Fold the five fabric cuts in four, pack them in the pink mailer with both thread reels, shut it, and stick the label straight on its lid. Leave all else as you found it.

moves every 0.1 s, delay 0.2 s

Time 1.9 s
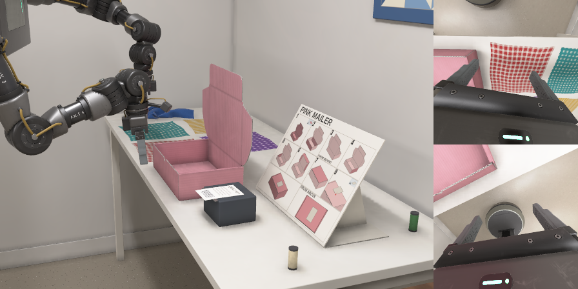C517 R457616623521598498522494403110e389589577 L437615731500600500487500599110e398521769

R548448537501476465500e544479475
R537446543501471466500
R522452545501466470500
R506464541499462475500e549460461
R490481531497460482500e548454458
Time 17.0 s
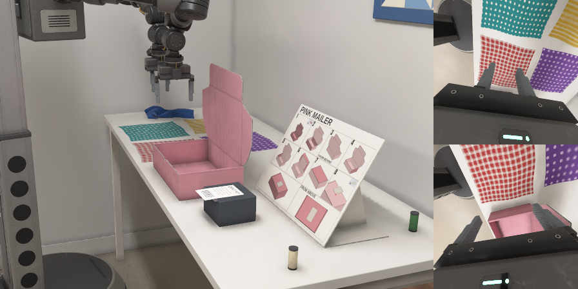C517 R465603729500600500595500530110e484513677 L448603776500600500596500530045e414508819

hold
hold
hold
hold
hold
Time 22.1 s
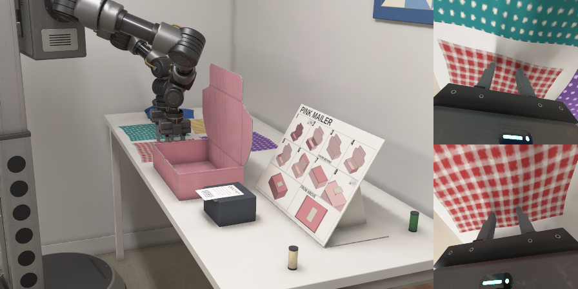C517 R464653732500600500596500529044e479549683 L451654777500600500596500529045e409551807

hold
hold
hold
R500501500
R500502500 L500501501
R500502500 L500503501
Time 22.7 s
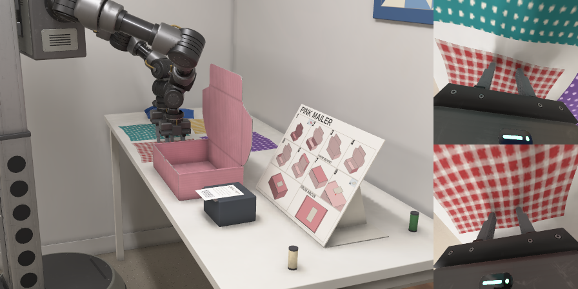C517 R465654732500600500596500529044e479549683 L451655777500600500596500529045e409552806

R500502500 L499503500
R500502500 L499503499
R500503500
R500503500 L499503500
R500503500
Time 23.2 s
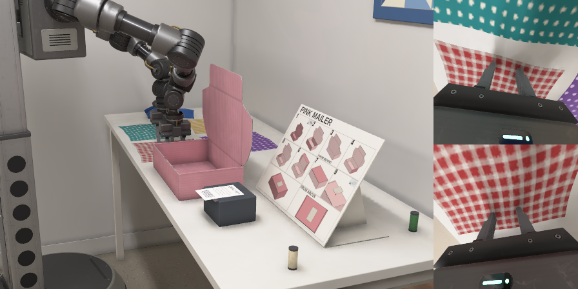C517 R464655732500600500596500529044e478550683 L451655777500600500596500529045e409552806

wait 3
R500502500
hold
hold
L499502500
hold
hold
R500502500500501500495 L500502500500500500495
hold
R500502500500500500495 L499503500
R500502500500500500495 L499503500500500500495
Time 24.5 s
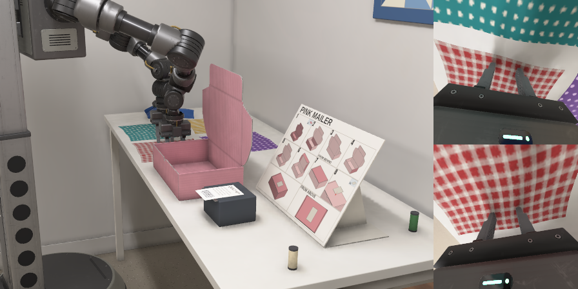C517 R464655732500600500596500529039e478550683 L451655777500600500596500529042e409552806

R500503500500500500495
R500503500500500500495 L500503500500500500495
R500502500500500500495
R500502500500500500495 L500503500500500500495
R501503500500500500495
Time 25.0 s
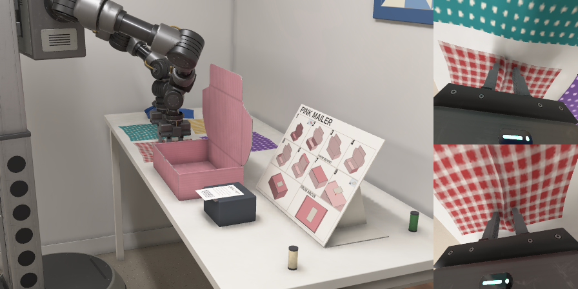C517 R464655732500600500596500529027e478550684 L451655777500600500596500529030e409552806

R501503500500500500495 L500503501500500500495
R501502500500500500495
R500502500500500500495 L500502501500500500495
R500502500500500500495 L500503501
R500503500500500500495 L500503501500500500495
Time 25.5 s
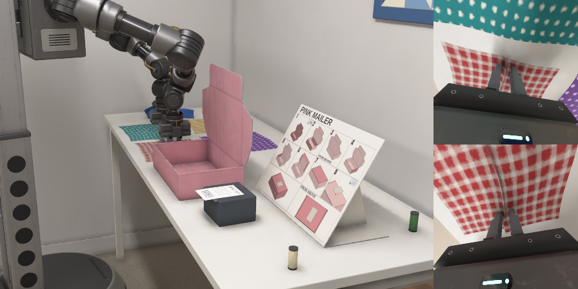C517 R464655732500600500596500529014e478550684 L451655777500600500596500529015e409552806

hold
R501502500500500500497 L500503500500500500497
hold
R501503500500500500497 L500503500500500500497
hold
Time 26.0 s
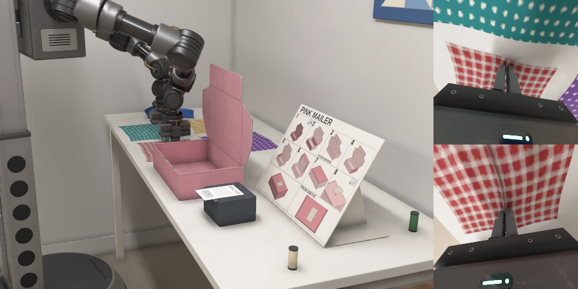C517 R464655732500600500596500529003e478550684 L451655777500600500596500529006e409552806

hold
R501502499
hold
R501502500500500500504 L500503501500500501504
R500503500
hold
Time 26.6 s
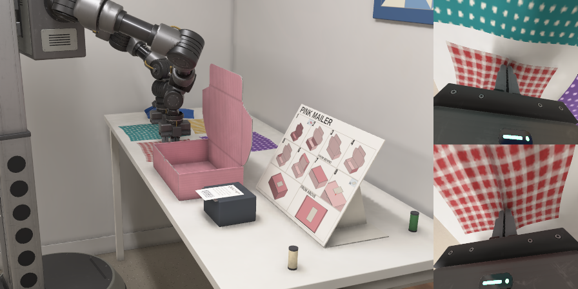C517 R464655732500600500596500529002e478550683 L451655777500600500596500529002e409552806

hold
R501502500
hold
hold
hold
R500503500
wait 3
R501500500 L501501500
R501498500 L501498501
R502493500 L501493501e499499506
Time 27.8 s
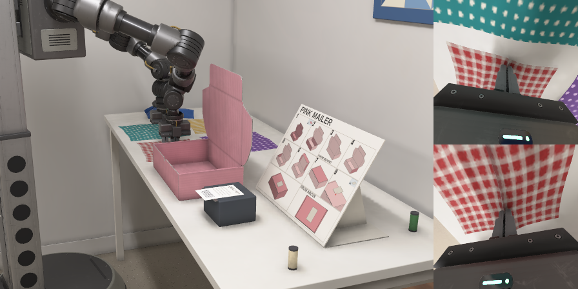C517 R464655732500600500596500529002e478550683 L451655777500600500596500529002e409552805

R501487500 L501487501e499496510
R501481501 L501482501
R501478501 L502479501
R503477501 L502477501
R503478500 L502477501500500500500
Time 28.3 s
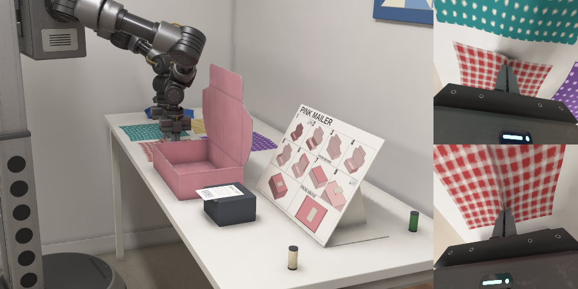C517 R465647732500600500596500529002e480546682 L452647778500600500596500529002e410549809

R503478501 L502477501
R502477501 L501477501
R502477501 L502477501e504482506
R502477501 L502478501e504481505
R502477500 L502478501
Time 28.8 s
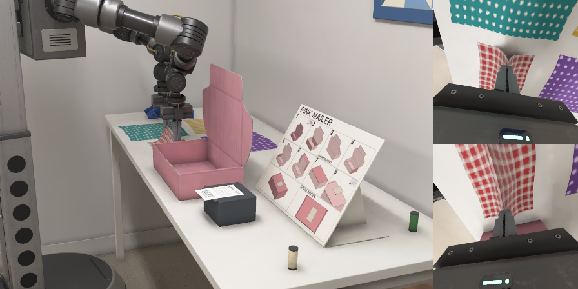C517 R466637732500600500596500529002e482539681 L453637778500600500596500529002e411542814

R502478500500500501500 L502478501
R502481500 L502480501500500500500
R502484501 L501483501
R501489500 L500489501
R501493500 L500493501
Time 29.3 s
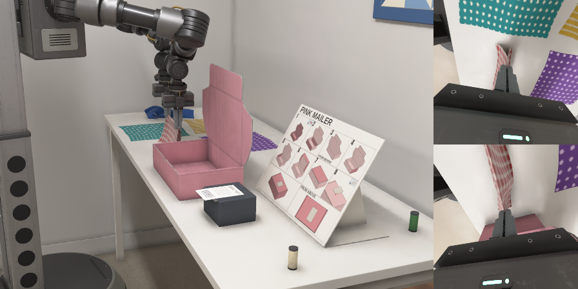C517 R468627732500600500596500529002e483532680 L454627778500600500596500529002e413534816

R500497500
R500499500
L500500500
hold
hold
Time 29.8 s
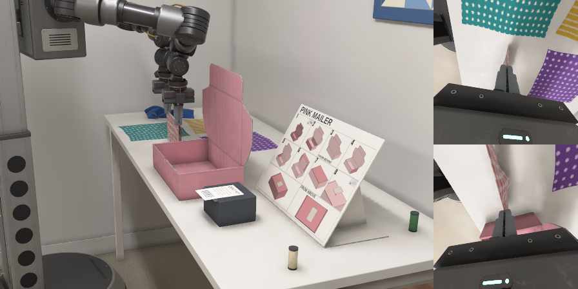C517 R468625733499600500596500529002e483531679 L454625778500600500596500529002e413533817

hold
hold
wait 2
R499501500 L499501500
R498502500 L498502500
R497504499500500499500 L497504500501500499500
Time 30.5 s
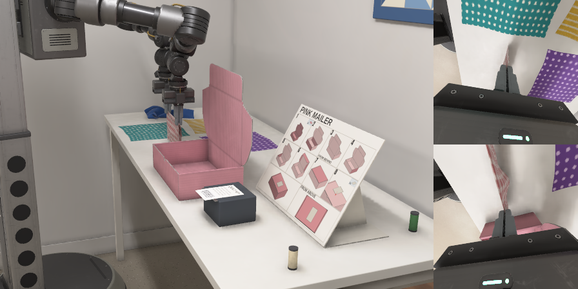C517 R468625733500600500596500529002e483531680 L454625778500600500596500529002e413533817

R495505499e500501502 L496506499
R493508498500500498500 L494509498500500499500
R492510498 L492511498500500498500
R490513497501500497500 L490513498501500497500
R489514497501500497500 L488514497501500497500
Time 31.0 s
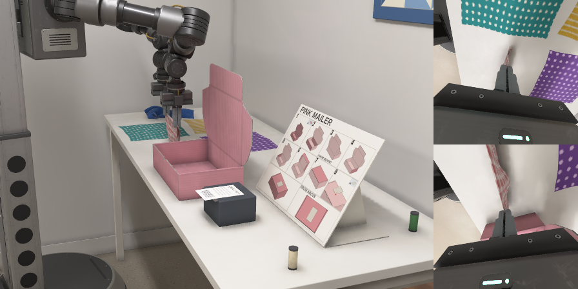C517 R466628732501600500596499529002e483533680 L452628778501600501596499529002e412536818

R487514496501500496500 L488514496501500497500
R487514496501500496500 L488514497501500496500
R487515496501500495500 L487515496502500495500
R487515496501500495500 L487515496502500495500
R486514496502500495500 L487514496502500495500
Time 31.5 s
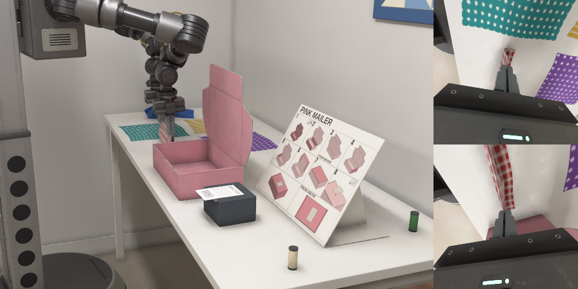C517 R460635730507600502595492529002e481540681 L446635776507600502595492529002e410542820

R486513496502500495500 L486514496501500495500
R487513496502500495500 L486513496501500495500
R486513496501500496500 L486513496501500496500
R486512496501500496500 L486512496501500496500
R485512495501500495500e495515510 L485512496502500495500
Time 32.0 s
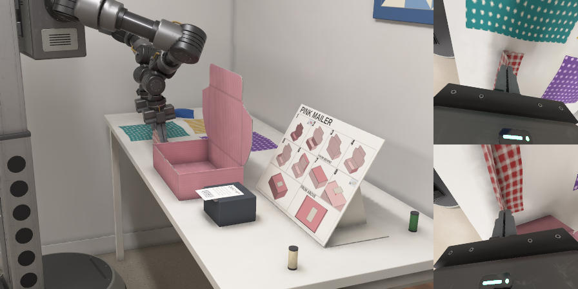C517 R453642728516599505594483528002e479548683 L440642774516599505594483529002e407548822

R485511495501500495500e494516510 L485511496502500495500
R484511495502500495500e493516510 L484511495501500496500
R484511495501500496500 L484511495501500496500
R484511495501500496500 L484510496501500496500e497509496
R486509496501500496500 L486509496501500496500
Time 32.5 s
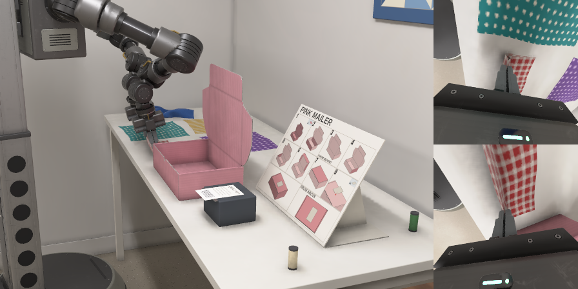C517 R446648726523597507593476528002e476556688 L432648772523597507593476528002e405554821

R488507496501500496500 L488507496501500497500
R490506496 L490506497501500498500
R492505498500500498500 L491505498501500498500
R495503498 L494503499
R497502499500500499500 L497502500
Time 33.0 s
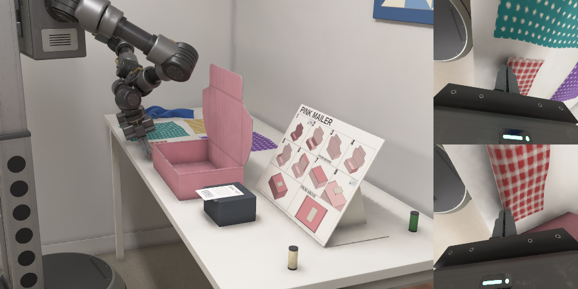C517 R439652724529595508591470528002e472563693 L426652770529595509591470528002e404558819

L499501500
hold
hold
hold
R500500500500500500540 L500499500500500500540
R500500500500500500540 L500499500500500500540
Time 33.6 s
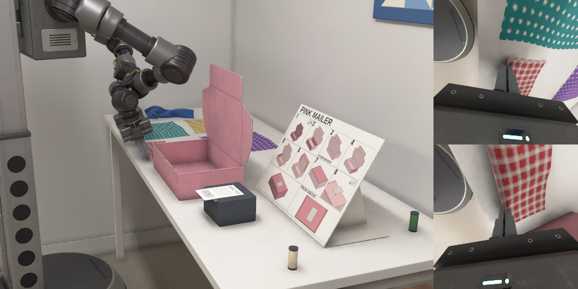C517 R438652724530595508591469528002e471564694 L425653770529595509591469528002e403558819

R500500499500500500540 L500500500500500500540
R500500500500500500531 L500500500500500500528
hold
hold
hold
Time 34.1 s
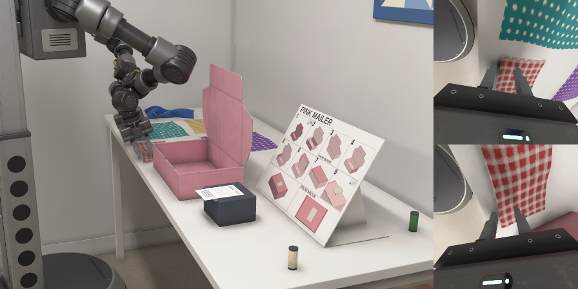C517 R438652724530595508591469528046e471564694 L425652770529595509591469528043e403558819

hold
hold
R499499500e501498503
Re502495507 L499499500
R498498499e503494509 L498499500
R498497499e502496510 L498498499
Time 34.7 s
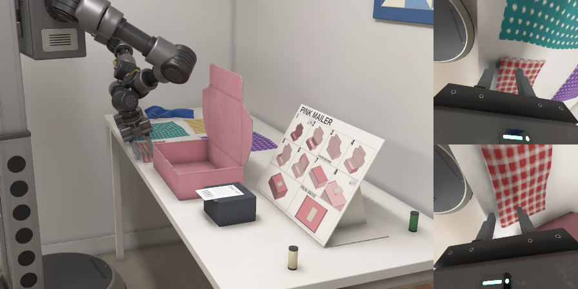C517 R438652724530595509591469528046e472563695 L425652770529595509591469528044e403558819

R498496499e503497508 L497497499
R498495499501500500500e501497507 L497495499
R497494498e501496510 L497495499501500500500
R496494499500500501500e501494512 L497494499
R497493499e502492515 L497493499
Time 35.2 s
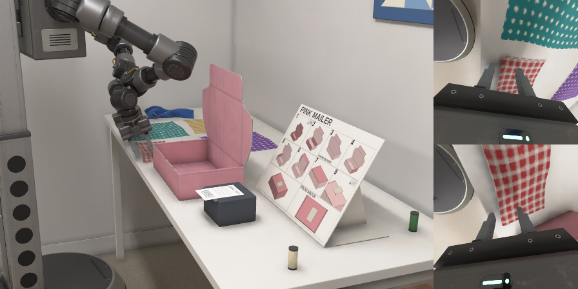C517 R437650723529595510591469527046e472561700 L423650769529595509591469527044e404558819

R497492499500500501500e502491516 L496492500500500501500
R497491499e502490518 L496492499
R497491500500500501500e501489516 L497491499500500501500
R497491499e501492513 L497490499500500501500
R498491499500500502500e502491507 L498489500500500502500
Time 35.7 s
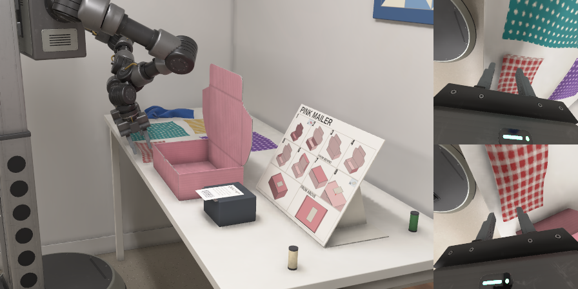C517 R436646723528596510592471527046e473556707 L422646769528595509591470527044e405556818

R499491500e503492503 L499489500500500502500e506488500
R500491500499499502500 L500488502500500502500e507484500
R501491502498497502500 L500488507499500502500e507479505
R502491504498494502500 L500487513499500503500e505480513
R503490506497490502500 L501486521499499504500e501482521
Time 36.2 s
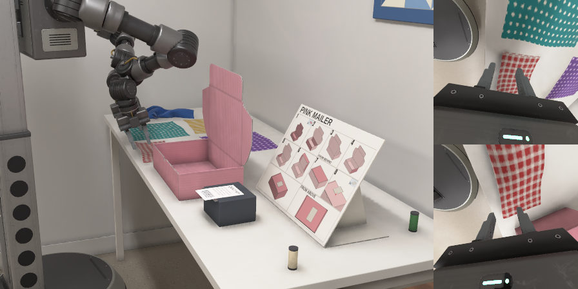C517 R435641723524597509592474530046e475552709 L421640771525596509592473528044e408549819

R504490508496487503500 L502485525499499504500e500477526
R505491509496485503500 L503485530498499504500e499471529
R506492510496484503500 L503486534498499505500e495474533
R506492510495482503500 L503486536498498505500e491478536
R506492512495481503500 L503487537498498505500
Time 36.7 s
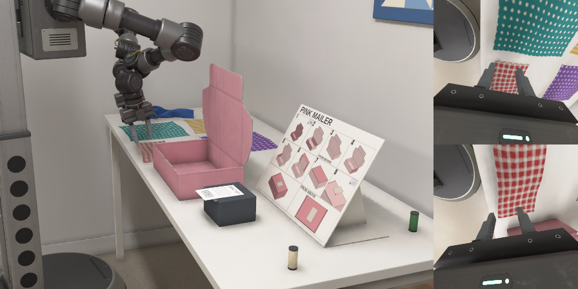C517 R438637727518598507583481553046e479545703 L422633785518598507594481530044e407537832

R506494512495481502500 L503488537498499504500
R505495511496481502500 L503490537498500504500
R505496511497482502500 L503492533498500503500e482494531
R504498510497482502500 L503494531499499503500e483498526
R503500510497483502500 L502496529499499503500e485496522
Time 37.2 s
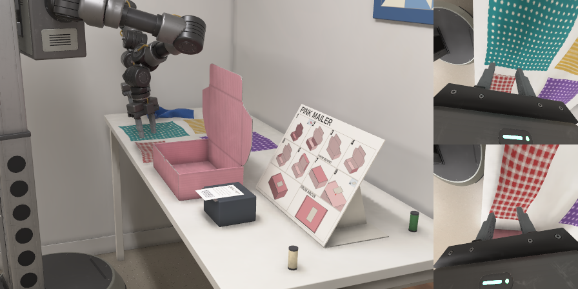C517 R441634733512599505562489578046e480540702 L424628802511599504594488532044e400530849

R502500510497483501500 L502497528499500503500
R502501510498483501500 L502497527499500502500
R502501511498483502500 L502497527499500502500
R502501511498483502500 L502497527500500502500
R502502512498483502500 L502497526500500503500
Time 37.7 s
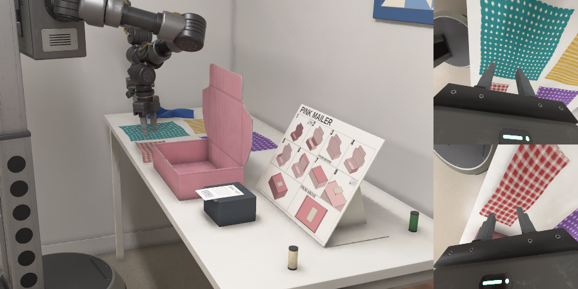C517 R442634737508600503539494592046e481539703 L425627815507600502594492532044e393528859

R501503511498482502500 L502498526
R501504511499482502500 L502498526499500502500
R501504511499482502500 L501499526499500502500
R501504512499483501500 L501498524499500502500
R500505511499484501500 L502499522
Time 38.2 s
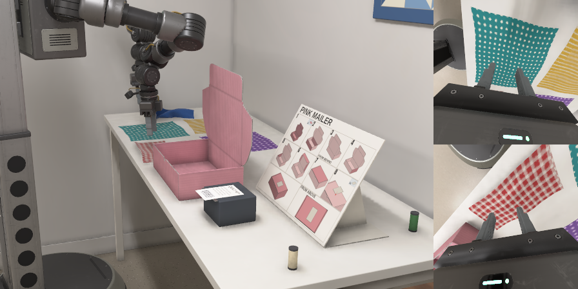C517 R442636744504600502506498600046e480539705 L426625829503600501595497532044e388526865

R500505510499485501500e498499510 L502499520500500501500
R500505508499487502500e498498509 L501499518500500501500
R500504508499488501500 L501499515
R499504506500490501500 L501499514
R499504506500491501500 L500500512500500501500
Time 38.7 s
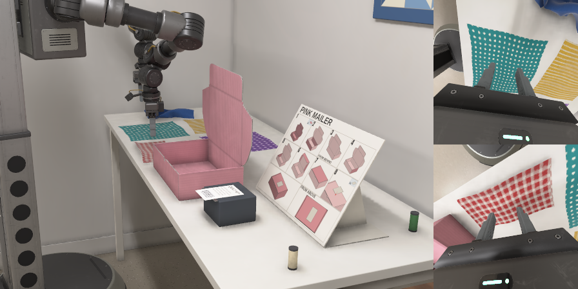C517 R442639748501600501482500598046e479538710 L427625838501600500595499532044e384524869

R500503504500493501500 L500500509
R500503503500495501500 L500500506
R500502502500497500500 L501499504
R500501502500498500500 L500500503
R500500501 L500500502
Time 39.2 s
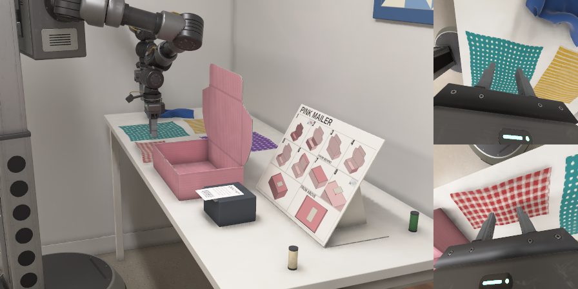C517 R442640750500600501472500596046e479539711 L427625842500600500595500532044e383524870

hold
hold
hold
R499504499
R499510499
R499516499499499500500
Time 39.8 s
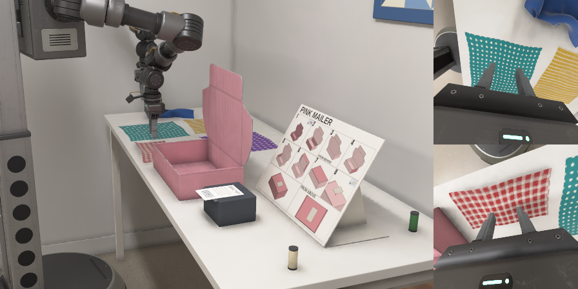C517 R442641750500600500472500596046e478540712 L427625843500600500595500532044e383524870

R499520498
R498523498
R498523498
R499519498
R499513498
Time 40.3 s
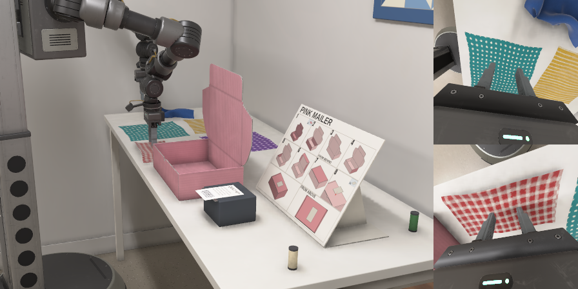C517 R442651750500600500471500596046e476547712 L427625843500600500595500532044e383524870

R499507499
hold
R500500500
hold
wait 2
R500501500
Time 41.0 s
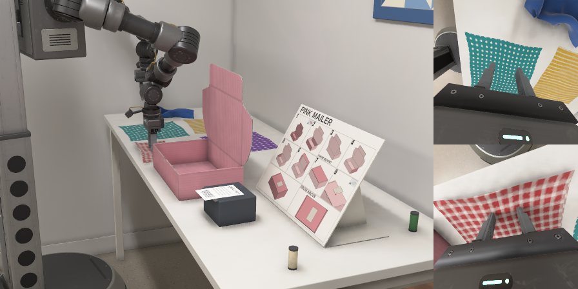C517 R441654749500600500471500596046e475550711 L427625843500600500595500532044e383524870

R500502500
R500503500
R500503500
hold
R500503500
hold
R500502500
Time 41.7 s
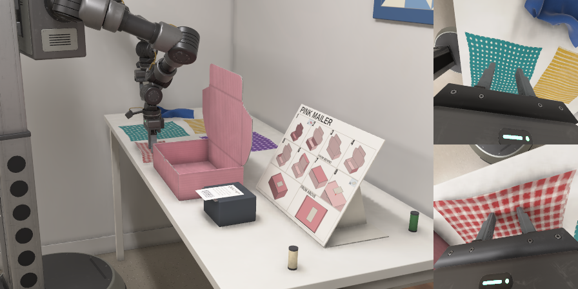C517 R441655749500600500471500596046e475550711 L427625842500600500595500532044e383524870

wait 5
R500502500500500500495
hold
R500502500500500500495
R500502499500500500495
hold
R500502499500500500495
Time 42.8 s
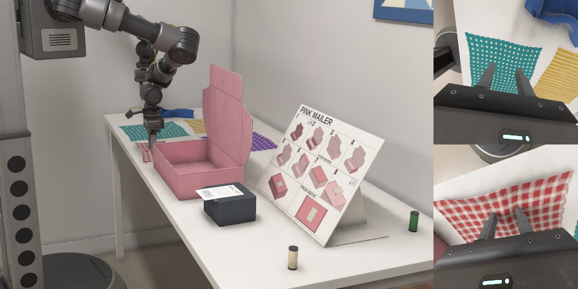C517 R441655749500600500471500596036e475550711 L427625843500600500595500532044e383524870

hold
R500502500500500500495
hold
R500502500500500500495
hold
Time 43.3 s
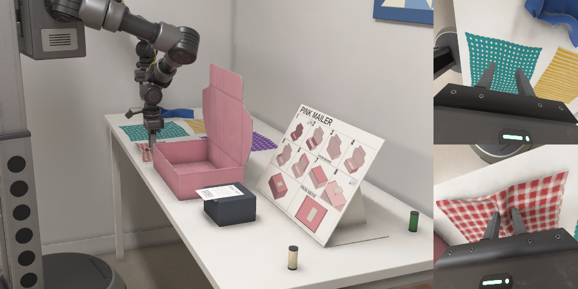C517 R441655749500600500471500596021e475550711 L427625842500600500595499532044e383524870

R500502499500500500495
hold
R500502499500500500495
hold
R500503500500500500497
